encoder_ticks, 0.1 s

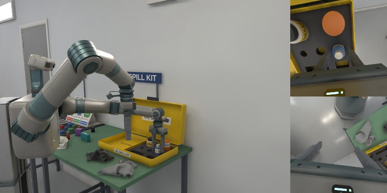R joints 140 26 -129 115 -51 66 -116, 505 -134 322, 0 0 -100, 0 100 0, 128. L joints 79 32 -83 69 81 -88 76, 739 268 63, 0 0 -100, 64 -77 0, 60. Torso joints 735. Base. Camera 436 -1297 697, 14 98 -16, 99 -14 -1
3644,2348,585,3352,1464,2799,730,128,2947,2414,1108,2833,2966,1048,2917,60,735,0,0,2048

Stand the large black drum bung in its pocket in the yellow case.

3644,2348,585,3352,1464,2799,730,128,2950,2414,1109,2833,2968,1044,2917,60,735,0,0,2048
